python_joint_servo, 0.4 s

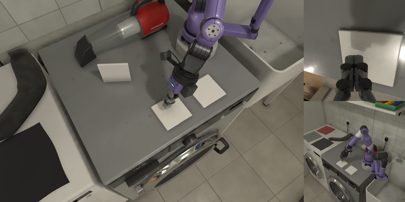R joints -4 11 136 18 17 -48, 279 -56 41, 27 -27 -92, -65 65 -38, 0. Camera 573 -28 615, -45 -12 -88, -22 98 -2
arm.servo_j([-0.076, 0.198, 2.380, 0.311, 0.290, -0.840])
arm.gripper.move(0.000)

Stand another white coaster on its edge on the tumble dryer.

arm.servo_j([-0.079, 0.279, 2.384, 0.304, 0.209, -0.812])
